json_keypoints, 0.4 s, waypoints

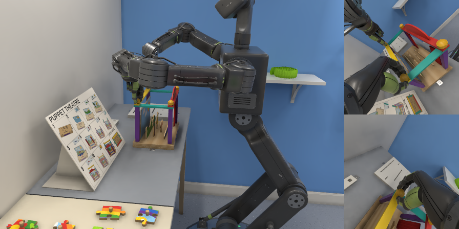R 461 -253 1025, 1 0 -100, 15 -99 0, 18, tips 13 30 124, 24 62 125, 6 65 125, -10 43 56, -22 42 51. L 460 17 1025, 0 -1 -100, 17 98 -1, 18, tips 17 -31 124, 24 -65 126, 6 -62 125, -10 -43 56, -22 -41 51. Base. Camera 166 1315 1413, 10 -94 -32, -99 -11 2
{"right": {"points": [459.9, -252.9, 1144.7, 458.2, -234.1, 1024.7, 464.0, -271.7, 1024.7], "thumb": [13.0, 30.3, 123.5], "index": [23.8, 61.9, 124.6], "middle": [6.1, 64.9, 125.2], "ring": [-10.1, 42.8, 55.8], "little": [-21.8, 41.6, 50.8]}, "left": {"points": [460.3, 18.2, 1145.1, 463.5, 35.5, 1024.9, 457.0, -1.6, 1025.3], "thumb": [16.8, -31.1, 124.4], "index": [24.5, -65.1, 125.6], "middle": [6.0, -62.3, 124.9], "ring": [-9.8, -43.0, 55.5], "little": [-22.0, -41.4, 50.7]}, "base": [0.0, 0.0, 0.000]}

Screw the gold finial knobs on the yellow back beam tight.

{"right": {"points": [458.2, -252.2, 1144.3, 449.2, -226.1, 1024.2, 468.7, -279.3, 1024.5], "thumb": [13.8, 20.1, 123.8], "index": [23.6, 73.3, 124.9], "middle": [6.0, 73.8, 125.5], "ring": [-10.1, 40.8, 58.4], "little": [-21.3, 39.6, 52.8]}, "left": {"points": [459.8, 17.7, 1144.4, 459.1, 46.4, 1024.2, 459.3, -12.5, 1024.5], "thumb": [15.7, -19.5, 124.6], "index": [24.0, -75.8, 125.7], "middle": [5.9, -74.3, 125.1], "ring": [-9.8, -41.5, 59.5], "little": [-21.4, -39.9, 53.7]}, "base": [-0.1, 0.1, 0.000]}
